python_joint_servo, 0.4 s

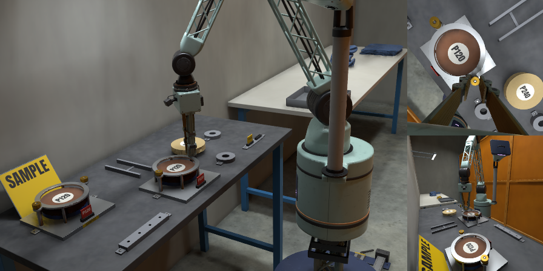R joints -24 21 131 0 28 168, 522 217 954, 0 0 -100, 60 -80 0, 27. Torso joints 66. Base. Camera -128 1652 1619, 36 -86 -36, -93 -36 -6
arm.servo_j([-0.418, 0.366, 2.280, -0.005, 0.496, 2.926])
arm.gripper.move(0.027)
torso.move(0.066)
base.move(0.000, 0.000, 0.000)

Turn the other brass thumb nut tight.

arm.servo_j([-0.418, 0.366, 2.280, -0.005, 0.496, 2.917])
arm.gripper.move(0.037)
